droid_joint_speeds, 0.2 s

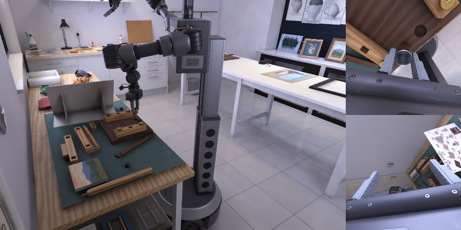R joints 148 61 -113 107 -44 25 -1, 550 -283 721, 60 62 -50, -1 -63 -78, 110. L joints 81 4 -113 110 -70 -17 -21, 371 51 146, 0 0 -100, -58 -81 0, 34. Torso joints 921. Base. Camera 296 1377 736, -11 -89 -43, -99 12 1

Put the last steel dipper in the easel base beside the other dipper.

[0.00, -0.01, 0.00, -0.01, 0.00, 0.01, 0.00, 0.00, -0.25, -0.43, -0.08, -0.74, 0.15, 0.02, -0.27, 0.78, -0.005, 0.000, 0.000, 0.00]
